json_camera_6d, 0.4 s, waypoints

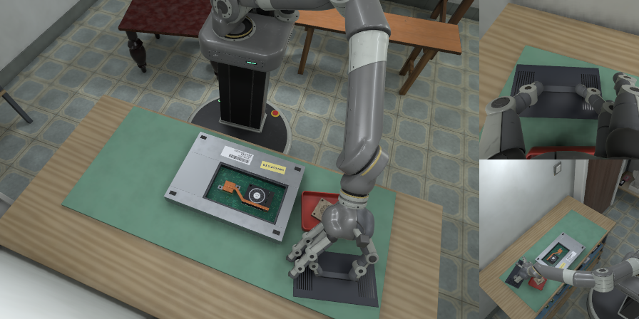R 231 263 721, -9 95 30, -99 -11 5, 61, tips 0 -43 176, 30 105 171, 0 42 179, -30 106 171. Camera 793, 1 -51 -86
{"arm": {"position": [0.231, 0.263, 0.721], "rotation": [-0.079, 0.296, -0.952, -0.993, -0.112, 0.048], "gripper": 0.061, "thumb": [0.000, -0.043, 0.176], "index": [0.030, 0.105, 0.171], "middle": [0.000, 0.042, 0.179], "ring": [-0.030, 0.106, 0.171]}}

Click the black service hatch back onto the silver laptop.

{"arm": {"position": [0.231, 0.248, 0.696], "rotation": [-0.080, 0.296, -0.952, -0.993, -0.110, 0.049], "gripper": 0.046, "thumb": [0.000, -0.007, 0.165], "index": [0.030, 0.097, 0.175], "middle": [0.000, -0.012, 0.156], "ring": [-0.030, 0.098, 0.174]}}
